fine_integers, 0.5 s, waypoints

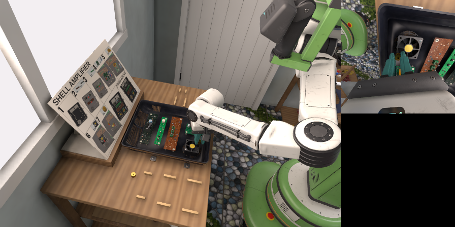R 589 221 52, 0 0 -100, 89 45 0, 16. Base. Camera 548 789 778, 21 -66 -72, -93 -37 7
58919,22136,5200,16425,26771,1,1649,0,0,0

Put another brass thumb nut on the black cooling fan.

58932,22161,5399,16349,26817,2,3149,3,-2,2
